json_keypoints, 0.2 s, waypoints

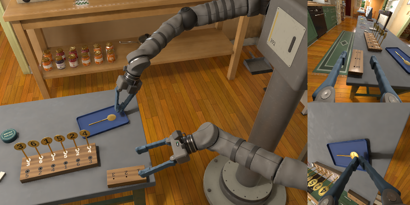R 755 -63 865, 43 11 -90, -87 -23 -44, 0. L 698 261 913, 94 -2 -34, -3 -100 0, 80. Camera 740 779 1693, -12 -71 -69, -98 18 -2
{"right": {"points": [703.6, -76.6, 972.6, 763.3, -61.1, 869.2, 746.0, -65.6, 860.4]}, "left": {"points": [585.2, 263.8, 954.2, 696.8, 210.8, 913.4, 699.3, 311.0, 913.5]}}

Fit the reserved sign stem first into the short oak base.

{"right": {"points": [703.6, -76.7, 971.5, 763.7, -61.1, 868.3, 745.7, -65.8, 859.2]}, "left": {"points": [585.4, 263.4, 953.8, 696.9, 210.5, 912.9, 699.4, 310.6, 912.8]}}
